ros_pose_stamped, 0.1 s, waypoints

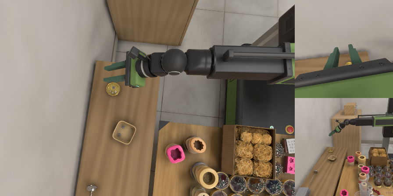R 124 -888 240, 7 -81 -58, -100 -8 0, 30. Camera 314 -737 964, -17 -1 -99, -11 99 1
pose: {position: {x: 0.1238, y: -0.8880, z: 0.2402}, orientation: {x: 0.654, y: -0.601, z: 0.337, w: 0.312}}
gripper: {position: 0.0298}

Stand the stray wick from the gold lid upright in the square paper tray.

pose: {position: {x: 0.1236, y: -0.8881, z: 0.2026}, orientation: {x: 0.654, y: -0.594, z: 0.345, w: 0.315}}
